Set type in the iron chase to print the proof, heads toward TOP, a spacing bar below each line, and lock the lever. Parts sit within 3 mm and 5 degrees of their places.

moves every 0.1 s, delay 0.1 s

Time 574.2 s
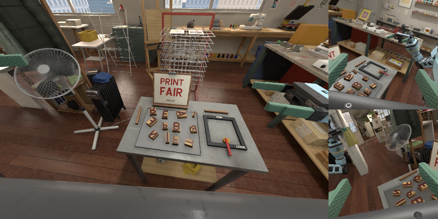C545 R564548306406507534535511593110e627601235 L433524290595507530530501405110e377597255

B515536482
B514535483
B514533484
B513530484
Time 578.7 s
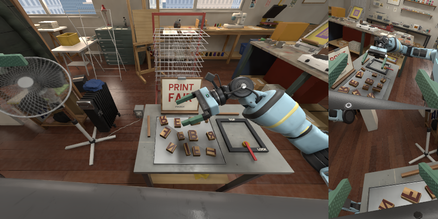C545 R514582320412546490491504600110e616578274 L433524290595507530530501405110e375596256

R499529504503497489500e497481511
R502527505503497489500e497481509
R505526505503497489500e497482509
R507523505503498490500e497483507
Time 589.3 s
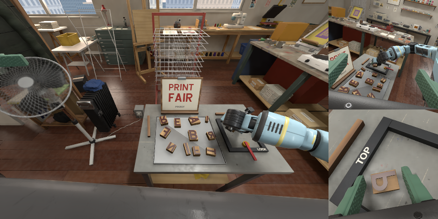C545 R600632342551575542563500422058e625571267 L433524290595507530530501405110e375597256

R500500500
R500499500500500500474
hold
hold
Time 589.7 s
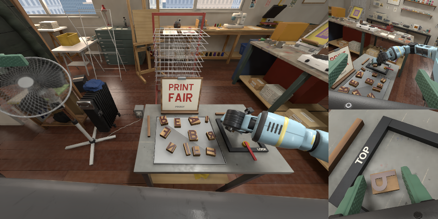C545 R601632342551575542563500422050e625571267 L433524290595507530530501405110e375597256

hold
hold
hold
R500491500
R500480500
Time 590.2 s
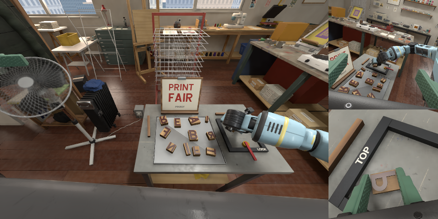C545 R601632342551575541563500422041e625571267 L433524290595507530530501405110e375597256

R504471501500503500500
R508470502500508500500e501486504
R513477503499513500500
R516487503499516500500
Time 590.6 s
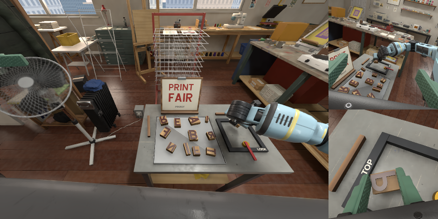C545 R603620343554575538556500417041e627567267 L433524290595507530530501405110e375597256

R518493504500517500500
R519496504500517500500
R519499504500517500500
R519501503500517499500
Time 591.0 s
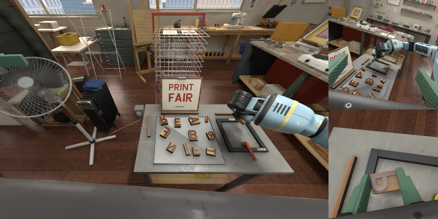C545 R612617344562576520531500405041e623566272 L433524290595507530530501405110e375597256

R518503503500517499500
R517505503500517500500
R516508503501515500500
R513510503501511499500
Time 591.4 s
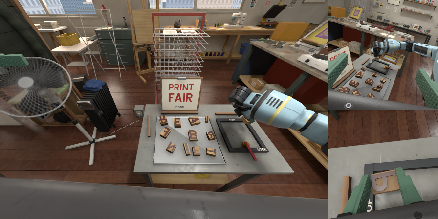C545 R619619345565576506509500400041e620567275 L433524290595507530530501405110e375597256

R508512502500507499500
R505512501500504500500
R502509500500502500500
hold
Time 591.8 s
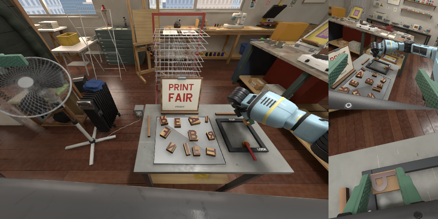C545 R622624346566575500499500400041e617569277 L433524290595507530530501405110e375597256

R500500500
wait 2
R500502501
R499503502
R499504503
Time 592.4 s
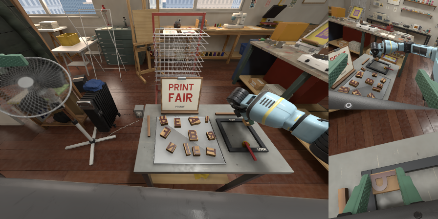C545 R622625346566575499499500400041e616570277 L433524290595507530530501405110e375597256

R499504503
R499505501
R500505500
R500505500
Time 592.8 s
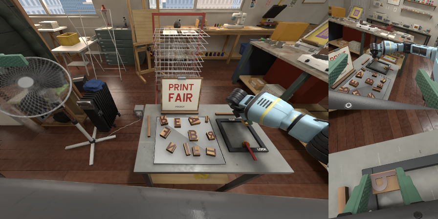C545 R622627347566575499499500400041e615571278 L433524290595507530530501405110e375597256

R500506500
R500506500
R501505500
R501504501
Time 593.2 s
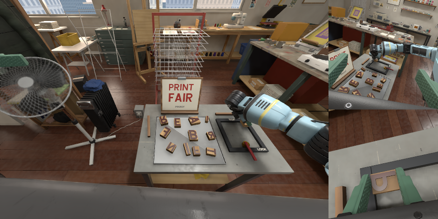C545 R622629347566575499499500400041e615572278 L433524290595507530530501405110e375597256

R501505501
R501505501
R501504500
R500503500
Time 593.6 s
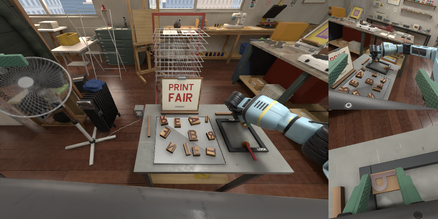C545 R622631348566575499499500400041e614573278 L433524290595507530530501405110e375597256

R500503500
hold
hold
R500501500500500500510
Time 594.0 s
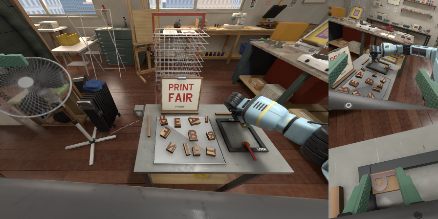C545 R622632348566575499499500400041e614573278 L433524290595507530530501405110e375597256

R500501500500500500505
hold
hold
R500498500
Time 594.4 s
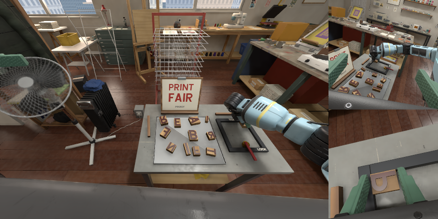C545 R622632348566575499499500400046e614573278 L433524290595507530530501405110e375597256

R500489500
R498480500
R486475495500499501500
R473476490500498501512e505488499
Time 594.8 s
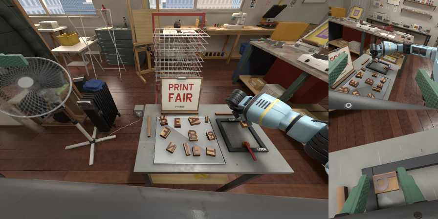C545 R621627347566575500499500400046e615571278 L433524290595507530530501405110e375597256

R461481487500497501500e502484503
R454489484500497501500e497481508
R451495482499497501500e493480511
R451496482499496501500e489478514
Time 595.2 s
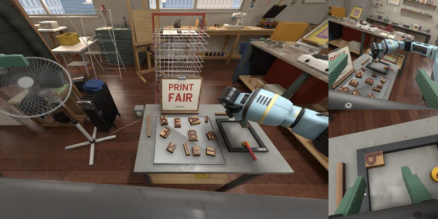C545 R604620341565576503504500400058e616565279 L433524290595507530530501405110e375597256

R451499482500496501500e484479516
R450501482500497501500e480481517
R451503482499497502500e476484517
R453506482499497502500e475490516
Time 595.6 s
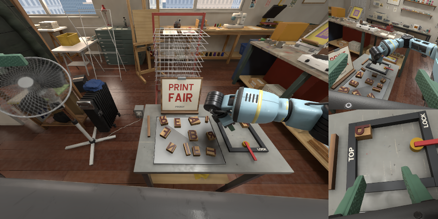C545 R583619334564577507510501400058e610556285 L433524290595507530530501405110e375596256

R460508485500497501500e477498513
R467511487499498501500
R478512492499499501500
R487512496
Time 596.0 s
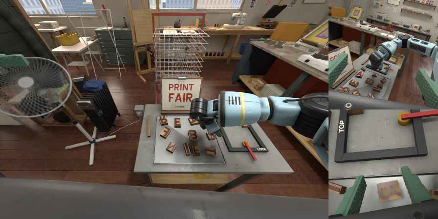C545 R567623328562578508514500401058e600555291 L433524290595507530530501405110e375597256

R495509498
R499503499500499500500
hold
hold
